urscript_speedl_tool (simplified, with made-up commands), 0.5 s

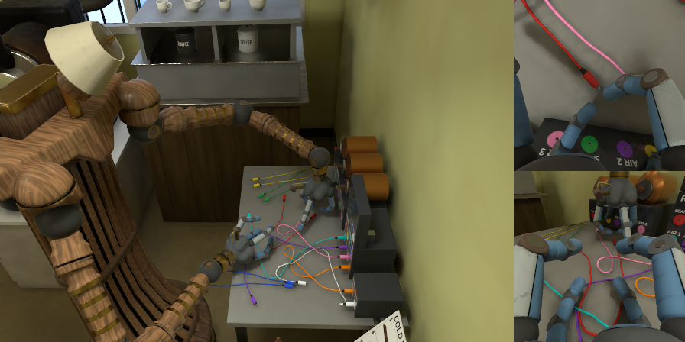R -31 1242 1125, 68 7 73, 49 71 -51, 75, tips 0 -48 179, 47 0 178, 0 47 179, -47 0 179. L 202 1296 1287, 1 100 0, -83 1 55, 22, tips 0 21 163, 146 0 157, 0 -21 162, -157 -7 145. Base. Camera 1328, -3 64 77, 100 5 0

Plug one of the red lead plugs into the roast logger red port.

right: speedl(in_tool([0.000, 0.000, -0.001, 0.00, 0.00, 0.00]), a=5)
right: rq_move(156)
right: set_thumb([0.000, 0.000, 0.000])
right: set_index([0.000, 0.000, 0.000])
right: set_middle([0.000, 0.000, 0.000])
right: set_ring([0.000, 0.000, 0.000])
left: speedl(in_tool([0.005, 0.003, 0.046, 0.00, 0.00, 0.01]), a=5)
left: rq_move(226)
left: set_thumb([0.000, 0.000, 0.000])
left: set_index([0.000, 0.000, 0.000])
left: set_middle([0.000, 0.000, 0.000])
left: set_ring([0.011, 0.006, 0.013])
set_base([0.000, 0.000, 0.000])
